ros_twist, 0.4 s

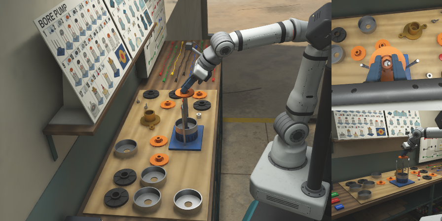R 418 241 247, 59 24 -77, 37 -93 0, 18. Base. Camera -178 1279 871, 48 -71 -51, -86 -51 -9

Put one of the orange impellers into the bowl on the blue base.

twist: {linear: {x: 0.013, y: -0.005, z: -0.015}, angular: {x: 0.00, y: 0.00, z: 0.00}}
gripper: {position: 0.000}
cmd_vel: {linear: {x: 0.000, y: 0.000}, angular: {z: 0.000}}
